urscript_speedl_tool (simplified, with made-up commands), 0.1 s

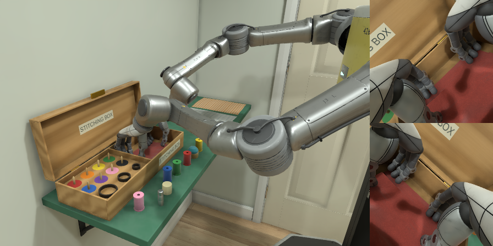R -98 475 924, 1 100 -1, -97 1 25, 35, tips 14 25 134, 25 77 135, 7 76 135, -11 77 132. L -159 475 813, 1 100 0, 81 -1 -59, 34, tips 14 -26 134, 25 -75 135, 7 -76 135, -11 -77 131. Base. Camera 498, 1 39 92, 100 -3 0

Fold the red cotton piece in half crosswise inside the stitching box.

right: speedl(in_tool([0.000, 0.000, 0.000, 0.00, 0.00, 0.00]), a=5)
right: rq_move(168)
right: set_thumb([0.000, 0.010, -0.011])
right: set_index([0.000, 0.000, 0.000])
right: set_middle([0.000, 0.000, 0.000])
right: set_ring([0.000, -0.019, 0.000])
left: speedl(in_tool([0.004, -0.009, -0.005, -0.05, 0.05, 0.00]), a=5)
left: rq_move(175)
left: set_thumb([0.004, -0.013, -0.001])
left: set_index([-0.001, 0.015, -0.001])
left: set_middle([0.000, 0.000, 0.000])
left: set_ring([0.000, 0.000, 0.000])
set_base([0.000, 0.000, 0.00])
